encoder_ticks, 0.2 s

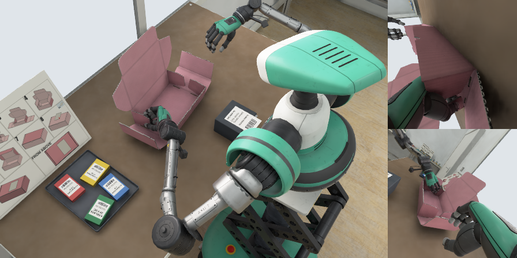R joints 37 64 -19 98 121 -70 -59, 495 -249 137, 13 41 -90, 29 86 43, 33, tips 15 23 124, 21 71 125, 4 71 125, -12 71 122, -28 73 109. L joints 35 59 -47 127 24 -44 -33, 521 146 34, 80 23 -55, -19 97 12, 0, tips 15 -37 124, 20 -50 125, 5 -50 123, -13 -48 122, -28 -49 109. Torso joints 230. Base. Camera -107 746 1164, 34 -49 -80, -80 -60 3
2471,2780,1837,3160,3424,1257,1379,33,15,23,124,21,71,125,4,71,125,-12,71,122,-28,73,109,2451,2716,1509,3491,2325,1549,1668,0,15,-37,124,20,-50,125,5,-50,123,-13,-48,122,-28,-49,109,230,0,0,2048

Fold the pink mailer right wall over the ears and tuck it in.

2479,2762,1837,3124,3436,1226,1342,33,15,22,124,21,71,125,4,71,125,-12,72,122,-28,73,109,2443,2714,1508,3480,2312,1563,1669,0,20,-58,116,20,-38,119,4,-48,123,-12,-45,121,-28,-50,109,230,0,0,2048
